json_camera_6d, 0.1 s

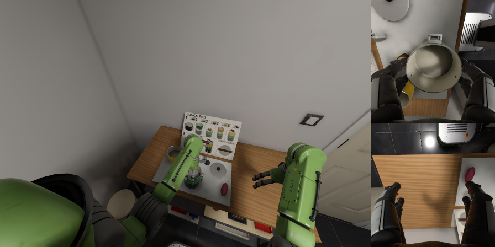R 407 302 585, 0 76 65, -96 -19 22, 126, tips 18 -74 147, 18 74 147, -18 74 147, -18 -74 147. L 39 284 739, 1 76 65, -29 63 -72, 100, tips 19 60 148, 18 -56 147, -18 -56 147, -18 58 147. Base. Camera 829, 0 -76 -65
{"right": {"position": [0.407, 0.302, 0.585], "rotation": [-0.291, 0.625, -0.725, -0.957, -0.190, 0.221], "gripper": 0.126, "thumb": [0.018, -0.074, 0.147], "index": [0.018, 0.074, 0.147], "middle": [-0.018, 0.074, 0.147], "ring": [-0.018, -0.074, 0.147]}, "left": {"position": [0.039, 0.284, 0.739], "rotation": [0.957, 0.184, -0.225, -0.290, 0.626, -0.724], "gripper": 0.100, "thumb": [0.019, 0.060, 0.148], "index": [0.018, -0.056, 0.147], "middle": [-0.018, -0.056, 0.147], "ring": [-0.018, 0.058, 0.147]}, "base": [0.000, 0.000, 0.000]}

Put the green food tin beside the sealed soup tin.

{"right": {"position": [0.407, 0.302, 0.585], "rotation": [-0.291, 0.624, -0.725, -0.957, -0.190, 0.221], "gripper": 0.126, "thumb": [0.018, -0.074, 0.147], "index": [0.018, 0.074, 0.147], "middle": [-0.018, 0.074, 0.147], "ring": [-0.018, -0.074, 0.147]}, "left": {"position": [0.039, 0.285, 0.740], "rotation": [0.957, 0.184, -0.225, -0.290, 0.624, -0.725], "gripper": 0.106, "thumb": [0.019, 0.063, 0.148], "index": [0.018, -0.060, 0.147], "middle": [-0.018, -0.059, 0.147], "ring": [-0.018, 0.061, 0.146]}, "base": [0.000, 0.000, 0.000]}
